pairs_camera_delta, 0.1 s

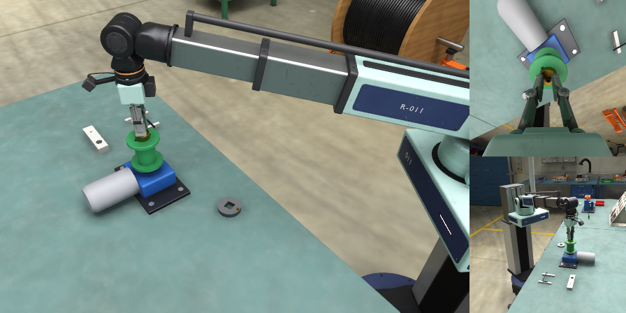R -221 -69 949, 1 75 66, -7 -66 75, 16. Base. Camera 755, 0 -75 -66

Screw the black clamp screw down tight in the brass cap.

position x=+0 y=+0 z=+0 rotation rx=-0.1 ry=+0.1 rz=+0.1 grip=+8 | base forward=+0 left=+0 turn_left=+0.0
